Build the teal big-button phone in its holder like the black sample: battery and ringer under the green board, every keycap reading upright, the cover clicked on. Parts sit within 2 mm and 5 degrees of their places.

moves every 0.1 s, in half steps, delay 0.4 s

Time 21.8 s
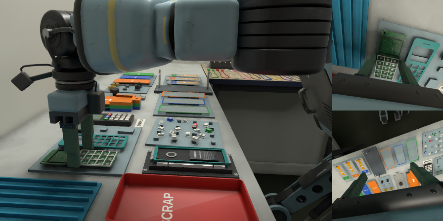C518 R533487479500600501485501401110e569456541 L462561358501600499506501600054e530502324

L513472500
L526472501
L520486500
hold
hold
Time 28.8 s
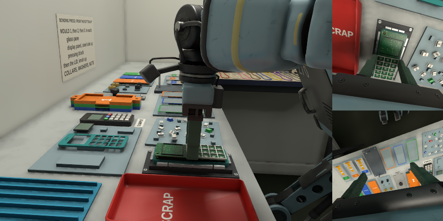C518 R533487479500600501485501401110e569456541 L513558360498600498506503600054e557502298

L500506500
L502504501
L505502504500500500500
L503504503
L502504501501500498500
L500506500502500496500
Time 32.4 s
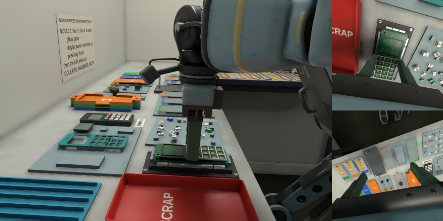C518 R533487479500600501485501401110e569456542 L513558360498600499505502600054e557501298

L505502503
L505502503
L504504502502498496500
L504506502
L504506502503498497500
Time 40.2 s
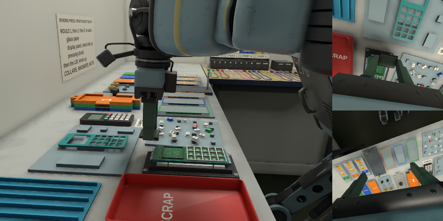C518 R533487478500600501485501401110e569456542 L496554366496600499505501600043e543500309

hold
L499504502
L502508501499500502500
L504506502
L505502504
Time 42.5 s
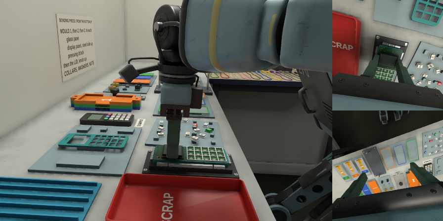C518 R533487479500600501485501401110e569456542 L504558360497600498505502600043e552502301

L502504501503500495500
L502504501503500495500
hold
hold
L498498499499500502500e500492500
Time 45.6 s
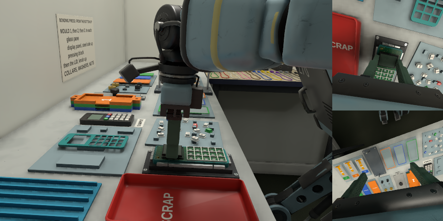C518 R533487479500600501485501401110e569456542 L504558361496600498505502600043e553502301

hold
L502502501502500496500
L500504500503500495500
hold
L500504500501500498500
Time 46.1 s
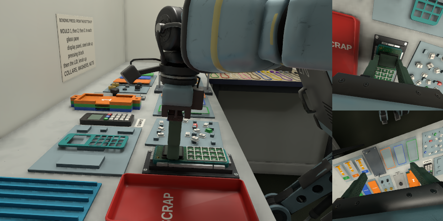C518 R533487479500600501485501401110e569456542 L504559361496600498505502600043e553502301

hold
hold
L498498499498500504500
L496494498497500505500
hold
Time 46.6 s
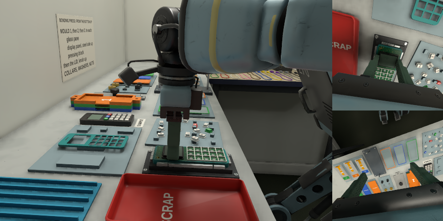C518 R533487479500600501485501401110e569456542 L504559361499600500505500600043e552502301

hold
hold
L501502498
L501506498
L504504502
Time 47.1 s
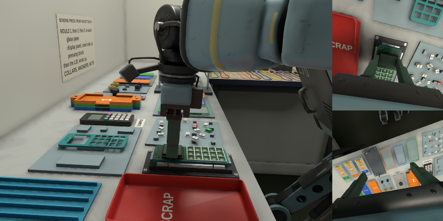C518 R533487479500600501485501401110e569456542 L504558361497600499505502600043e552502301

L505502504
hold
L502502501501500498500
L502504501502500496500
L500504500503500495500
hold
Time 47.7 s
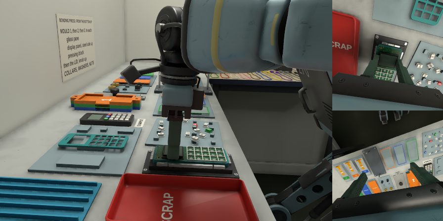C518 R533487479500600501485501401110e569456542 L504559361496600498505502600043e553502301

hold
L500504500500500500510
L500504500500500500506
hold
hold
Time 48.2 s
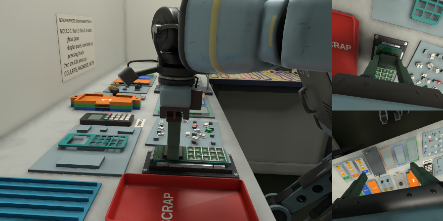C518 R533487479500600501485501401110e569456542 L504559361499600500505500600043e552502301

L500498500
L500486500
L500476500
L500480500
hold
hold
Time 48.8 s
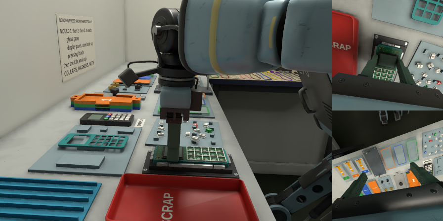C518 R533487479500600501485501401110e569456542 L504559361499600500505500600049e552502301

hold
L515492525500484500471
L531482552500464500500
L546484576500448500500e465488528
L557490592501436498500e453490540
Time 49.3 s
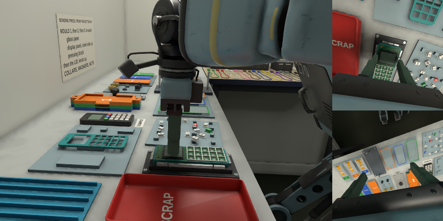C518 R533487479500600501485501401110e569456542 L504556361499600500505500600049e552501301

L562498599501430498500e446492550
L562506599501430498500
L556518594500434500500
L546532576501446498500
L531532552501462498500
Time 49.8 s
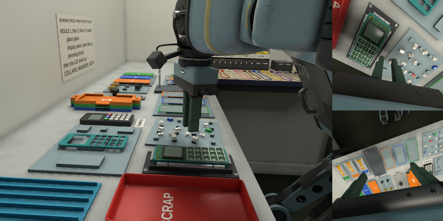C518 R533487479500600501485501401110e569456541 L515553379499600500464500593020e545500306

L516518523
hold
hold
hold
L498500499500500500497
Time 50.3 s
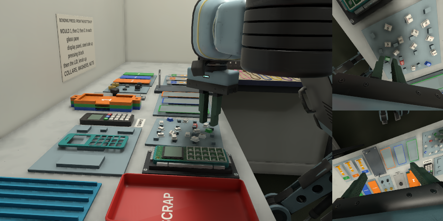C518 R533487479500600501485501401110e569456542 L527558398500600499426501567020e532502321

hold
L500506500500502500500
L499516502502510501500
L497520501502514501500
L498516499
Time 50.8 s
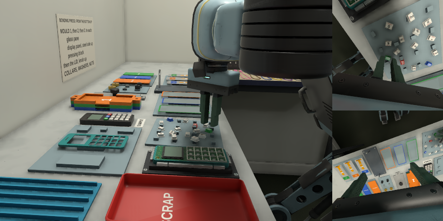C518 R533487479500600501485501401110e569456542 L527558398500600500426501567017e532502322

L500510500
L500506500
hold
L500500500
hold
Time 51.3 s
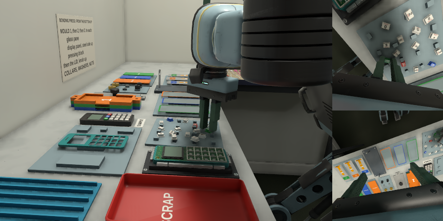C518 R533487479500600501485501401110e569456542 L526562398500600500430500572017e532504322

L500500500499500502493
hold
hold
hold
hold
hold
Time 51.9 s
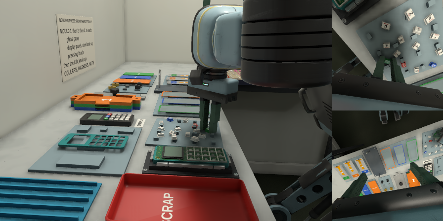C518 R533487479500600501485501401110e569456542 L526563398499600500430499572017e532504322

L500494500
L500482500500500500497e499484502
L498472495500490500497
L496466480501470498497
L488466464501446498497
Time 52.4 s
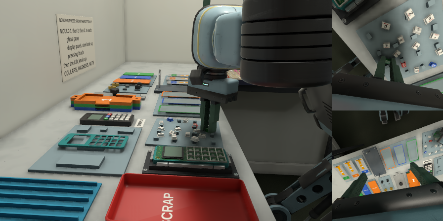C518 R533487479500600501485501401110e569456542 L526563398499600500430499572013e532504322

L482472448500420500497
L480482438500402500497e542486453
L480488433500396500497
L478494433500396500497
L477498434500396500497
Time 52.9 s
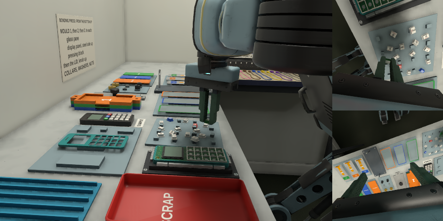C518 R533487479500600501485501401110e569456542 L525555393500600500413500549013e535501318

L477500434500396500497
L479502435500396500497
L479504435500396500497e544498467
L479508435500398500497e541498473
L481510441500406500497e538502476
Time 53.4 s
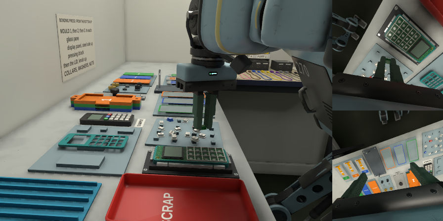C518 R533487479500600501485501401110e569456542 L519552375499600500410500457013e547499305

L484516453500426500497
L490516469500452500497
L495508487500478500497
L499502497500494500497
L499500502500500500497
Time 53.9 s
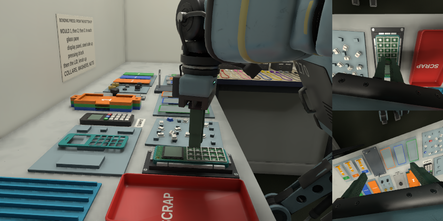C518 R533487479500600501485501401110e569456542 L514555359500600500479500402013e558500297

L500500500500502500497
L500500500500502500497
L500500500500500500497
L500502500500500500497
L498506499500500500497
L499508497500498500497
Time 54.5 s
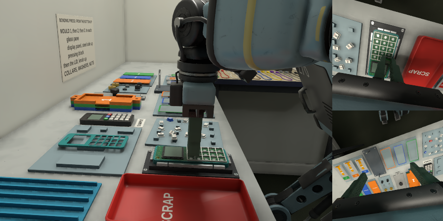C518 R533487479500600501485501401110e569456542 L513556356500600500494500400013e561501296

L498506499500498500497
L500502500500500500497
L500500500500500500497
L500500500500500500506
L500500500500500500510
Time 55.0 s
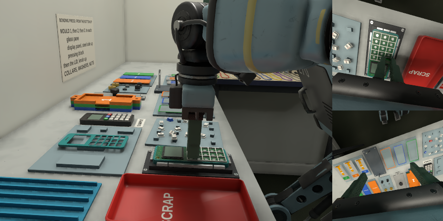C518 R533487479500600501485501401110e569456542 L513557356500600500494500400013e561501295

L500500500500500500505
hold
hold
L500496500
L500488500
L502482510500510500500
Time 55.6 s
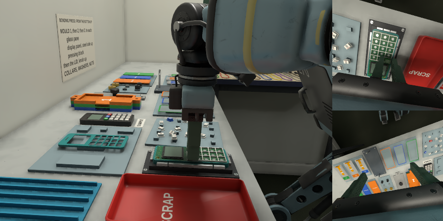C518 R533487479500600501485501401110e569456542 L513557356500600500494500400017e561501295

L504482528500528500500
L507486552500550500500
L509490575498574499500
L513492592498588499500e431490550
L515496597500594500500e433488555
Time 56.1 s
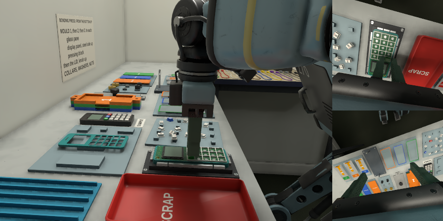C518 R533487478500600501485501401110e569456542 L513555356500600500492500400018e560501296

L514498594500592500500e435492560
L513500596502594501500e435496569
L515510595501594498500e437506570
L513510596500594500500e440504578
L511518586500584500500e449508578
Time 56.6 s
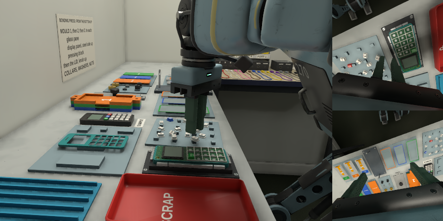C518 R533487479500600501485501401110e569456541 L516553376500600499431500427018e546499306

L508526568502566501500e464512563
L507528543500544500500
L502514519
L500504504502504501500
L500500500
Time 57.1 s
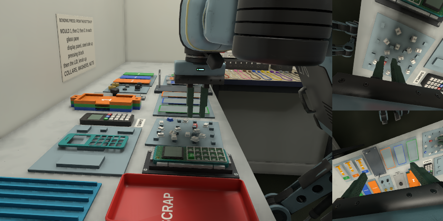C518 R533487479500600501485501401110e569456542 L519555402500600500400500503018e529499326

hold
hold
hold
L500506500
L501516498
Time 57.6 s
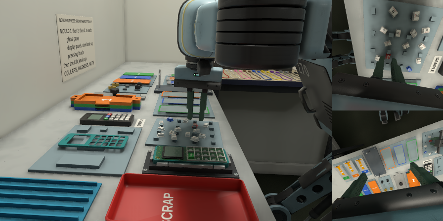C518 R533487479500600501485501401110e569456542 L520559407500600500403500523018e527502331

L501522498
L500518500
L497510501
L500504500
hold
hold
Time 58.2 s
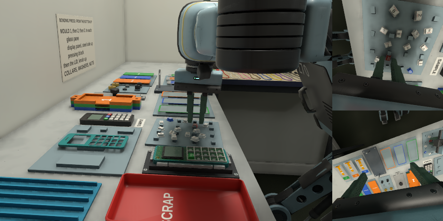C518 R533487479500600501485501401110e569456542 L520561407500600500403500523018e527503331

hold
L500500500498500499490
hold
L500500500500500500500
hold
L500494500
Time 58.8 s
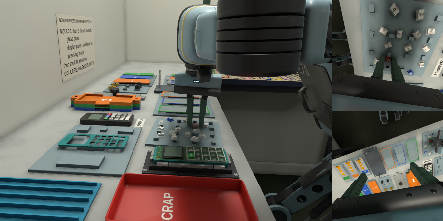C518 R533487479500600501485501401110e569456542 L520563407500600500403500523018e527504331

L500482500
L498472495500490500500
L498468486500468500500
L497470474500440500500
L493476462500412500500e520482461
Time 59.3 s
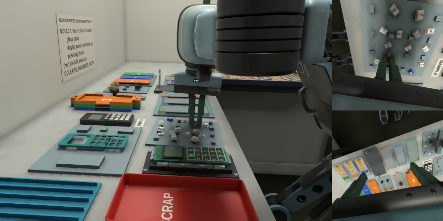C518 R533487479500600501485501401110e569456542 L520562407500600500403500523009e527504331

L491482452500396500500e526482459
L490486449500390500500
L490490449500388500500
L493498448500388500500
L492498450500388500500e532496460
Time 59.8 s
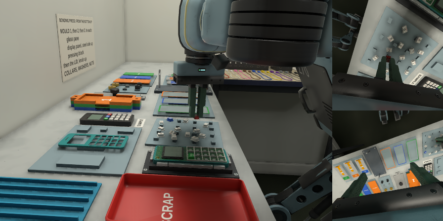C518 R533487479500600501485501401110e569456542 L518554401500600500404500472009e529500326

L492498450500388500500e533494462
L492498450500388500500e533500462
L492502450500390500500e534504465
L492502450500390500500e536500466
L490500451500388500500
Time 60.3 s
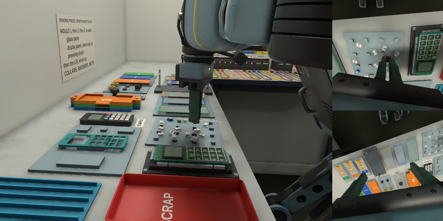C518 R533487479500600501485501401110e569456542 L516553387500600500475500403009e538499314

L492510450500386500500
L492508450500388500500
L492508455500398500500
L494514464500420500500
L495512478500448500500
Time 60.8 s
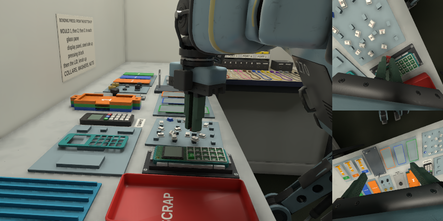C518 R533487479500600501485501401110e570455542 L514553374500600500571500429009e547499305

L498506490500476500500
hold
hold
L500506500
L498512499
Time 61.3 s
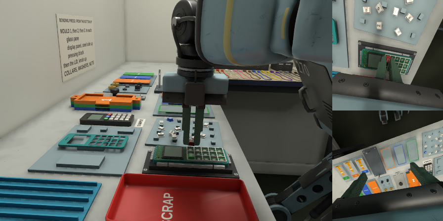C518 R533487479500600501485501401110e569456542 L513556364500600500600500494009e554501300

L498510499498500499500
hold
hold
hold
L500500500500500500508
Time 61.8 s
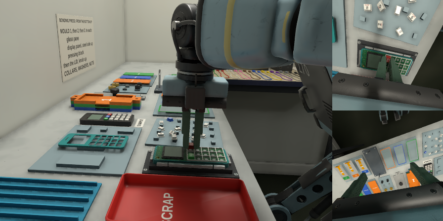C518 R533487479500600501485501401110e569456542 L513557364500600500600500494009e554501299

hold
hold
hold
L500496500
L500488500e501488498
L506482516500504500500
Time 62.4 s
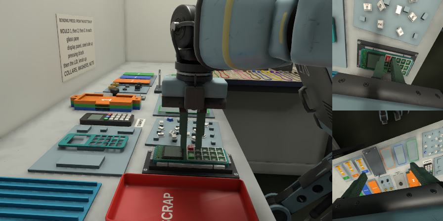C518 R533487479500600501485501401110e569456542 L513558364501600499600499495017e554501300

L516478542500512500500
L524482577500522500500
L535488611500532500500
L543498630500538500500e414488586
L545506636500538500500
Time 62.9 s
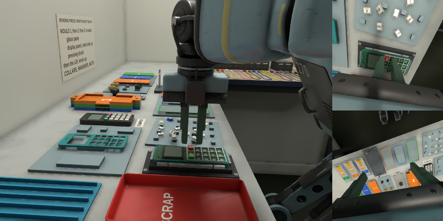C518 R533487478500600501485501401110e569456542 L513555366500600499600500492017e553500300

L541518620502534501500
L532534594503526499500
L519530559503518499500
L509516524
hold
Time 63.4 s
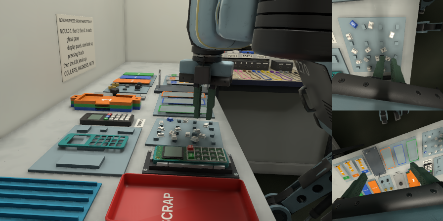C518 R533487479500600501485501401110e570455542 L523554397500600499593500463017e534498319

hold
L498500499
L498506499
L498516499
L498522499
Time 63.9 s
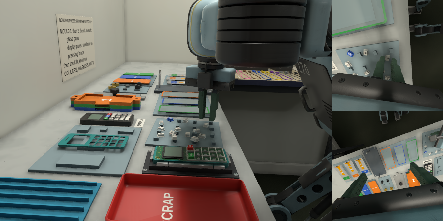C518 R533487478500600501485501401110e569456542 L527558408500600500588500453017e527501331

L498518499
L500510500
hold
hold
hold
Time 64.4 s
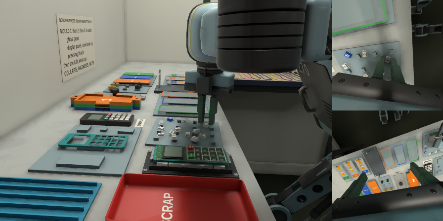C518 R533487479500600501485501401110e569456542 L526562408500600500588500453017e527503331

L500500500499500502491
hold
hold
hold
L500494500e498488499
L500482500500500500497
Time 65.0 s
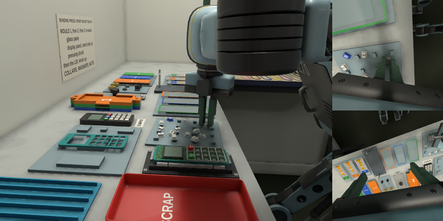C518 R533487479500600501485501401110e569456542 L527563408500600500588500453009e527503331

L497470492498512499500
L493464477500534500500
L492468459501560498500
L490476445501580498500
L486484439498592499500
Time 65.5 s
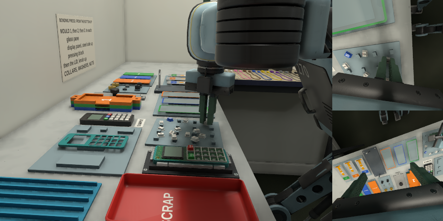C518 R533487479500600501485501401110e569456542 L526560408499600500588501452008e526502331

L487490437498596499500e539494443
L486492439500596500500e543494445
L486494439500596500500e544502448
L486498439500594500500e544504452
L486502439498594499500e545500455
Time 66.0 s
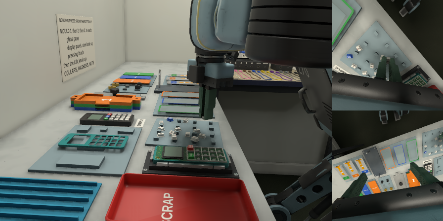C518 R533487478500600501485501401110e569456542 L524553395500600500541500409008e533499320

L486500439498594499500e542502462
L486500439500596500500e547502460
L489504438500596500500
L484498440499594502500
L488508440498592499500
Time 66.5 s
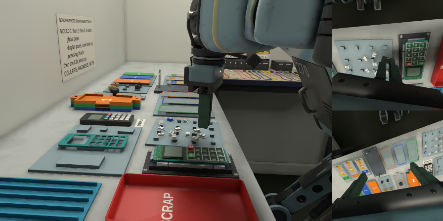C518 R533486478499600501485501401110e569456542 L520552378500600500456500410008e545499307

L487506443500588500500
L491508454500572500500
L493508468500548500500
L496512485499526502500
L498520495499510502500
